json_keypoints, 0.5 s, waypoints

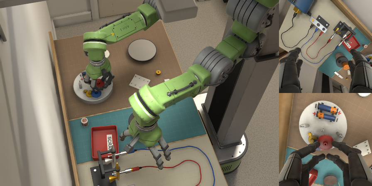R 525 15 78, 0 0 -100, -93 -38 0, 29, tips 18 -21 147, 18 24 147, -18 9 143, -18 -8 143. L 455 414 271, 0 0 -100, 60 -80 0, 126, tips 18 74 147, 18 -74 147, -18 -74 147, -18 74 147. Base. Camera 616 910 1347, -15 -54 -83, -97 26 1
{"right": {"points": [524.9, 14.4, 198.2, 547.6, 24.1, 78.2, 501.8, 5.6, 78.2], "thumb": [18.0, -21.2, 146.8], "index": [18.4, 24.2, 147.2], "middle": [-18.4, 9.1, 142.5], "ring": [-18.4, -7.8, 142.7]}, "left": {"points": [455.3, 414.5, 391.3, 498.8, 355.4, 271.5, 411.7, 472.7, 271.0], "thumb": [18.4, 74.0, 146.6], "index": [18.4, -74.1, 146.5], "middle": [-18.4, -74.1, 146.5], "ring": [-18.4, 74.1, 146.5]}, "base": [0.0, 0.0, 0.000]}

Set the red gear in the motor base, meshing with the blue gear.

{"right": {"points": [525.7, 13.7, 192.6, 541.5, 20.6, 72.6, 509.7, 7.7, 72.6], "thumb": [18.1, -11.2, 143.4], "index": [18.4, 8.1, 142.3], "middle": [-18.4, 9.7, 142.5], "ring": [-18.4, -7.7, 142.7]}, "left": {"points": [455.2, 415.0, 391.1, 498.7, 355.9, 271.4, 411.6, 473.1, 270.9]}, "base": [0.1, 0.0, 0.000]}
